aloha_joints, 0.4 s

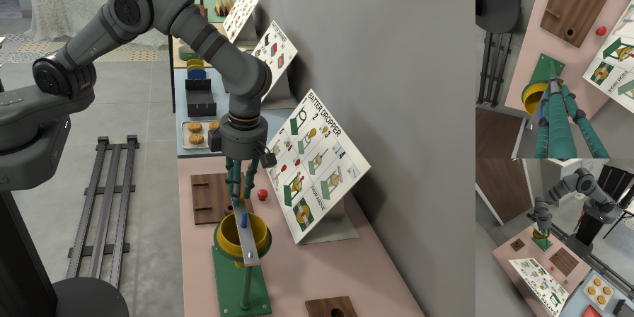R joints -32 63 44 80 -18 67 154, 567 -140 961, -1 1 -100, 39 92 0, 28. Torso joints 796. Base. Camera 426 -753 1541, 17 78 -60, 98 -18 5
[-0.558, 1.097, 0.765, 1.392, -0.316, 1.165, 2.683, 0.22, 0.796, 0.000, 0.000, 0.000]

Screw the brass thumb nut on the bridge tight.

[-0.555, 1.093, 0.766, 1.390, -0.316, 1.166, 2.673, 0.30, 0.796, 0.000, 0.000, 0.000]
